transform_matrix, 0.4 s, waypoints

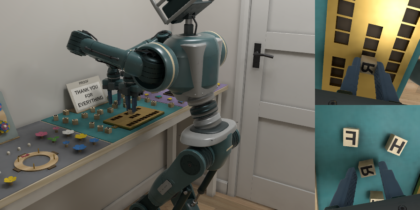R 493 -67 32, -1 -1 -100, -94 -35 1, 36. L 316 19 55, 0 0 -100, -100 0 0, 23. Base. Camera -713 1284 609, 54 -78 -31, -82 -57 0
right matrix: 0.351 -0.936 -0.006 0.493 -0.936 -0.351 -0.007 -0.067 0.005 0.008 -1.000 0.032; gripper: 0.036
left matrix: -0.002 -1.000 -0.004 0.316 -1.000 0.002 0.000 0.019 0.000 0.004 -1.000 0.055; gripper: 0.023
base: 0.000 0.000 0.000

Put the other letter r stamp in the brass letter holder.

right matrix: 0.362 -0.932 -0.004 0.493 -0.932 -0.362 -0.006 -0.067 0.004 0.006 -1.000 0.024; gripper: 0.017
left matrix: 0.007 -1.000 0.002 0.315 -1.000 -0.007 0.005 0.019 -0.005 -0.003 -1.000 0.037; gripper: 0.013
base: -0.001 0.000 0.000
